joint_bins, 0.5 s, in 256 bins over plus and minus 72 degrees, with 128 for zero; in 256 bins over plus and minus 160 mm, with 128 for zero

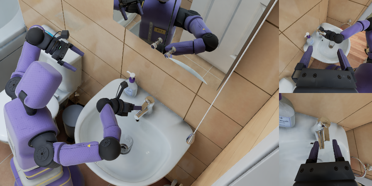R joints -52 146 63 117 -133 75 56, 483 -100 256, 83 -13 -55, 29 -74 61, 37. L joints 116 51 -33 122 -77 90 36, 300 86 482, 62 -63 -46, -73 -69 -3, 68. Torso joints 237. Camera 42 -630 1494, 34 40 -85, 86 -50 11

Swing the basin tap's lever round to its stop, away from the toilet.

121 128 129 119 123 123 124 139 128 128 128 128 128 128 128 255 128
